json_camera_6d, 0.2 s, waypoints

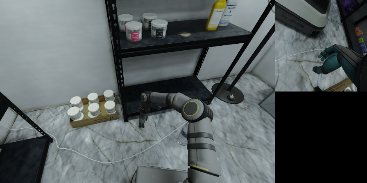R 47 209 854, 17 47 87, -49 80 -34, 32, tips 13 17 105, 18 63 106, 4 61 106. Base. Head 7 46. Camera 1041, 0 -70 -71
{"arm": {"position": [0.047, 0.209, 0.854], "rotation": [0.855, 0.368, -0.366, -0.492, 0.800, -0.343], "gripper": 0.032, "thumb": [0.013, 0.017, 0.105], "index": [0.018, 0.063, 0.106], "middle": [0.004, 0.061, 0.106]}, "base": [0.000, 0.000, 0.000], "head": [0.114, 0.796]}

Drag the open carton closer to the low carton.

{"arm": {"position": [-0.019, 0.224, 0.871], "rotation": [0.941, 0.243, -0.236, -0.313, 0.890, -0.333], "gripper": 0.024, "thumb": [0.013, 0.022, 0.105], "index": [0.018, 0.057, 0.106], "middle": [0.004, 0.057, 0.106]}, "base": [0.000, 0.000, 0.000], "head": [0.114, 0.796]}
